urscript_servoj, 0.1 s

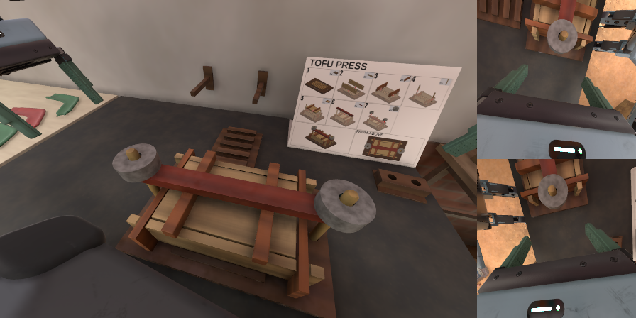R joints 143 51 -72 110 125 -98 -29, 430 -186 277, -6 35 -94, 99 14 -1, 106. L joints 151 88 -76 112 127 -111 -44, 357 407 270, 3 -37 -93, -99 -12 1, 106. Torso joints 267. Base. Head 22 46. Camera 230 30 418, 64 26 -72, 38 -93 0
servoj([2.5005, 0.8988, -1.2617, 1.9187, 2.1743, -1.7037, -0.5101]) # right
rq_move(9) # right
servoj([2.6286, 1.5284, -1.3256, 1.9532, 2.2148, -1.9382, -0.7617]) # left
rq_move(9) # left
set_torso([0.267])
set_base([0.000, 0.000, 0.0000])
set_head([0.3853, 0.8029])

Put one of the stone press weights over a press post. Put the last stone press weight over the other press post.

halt
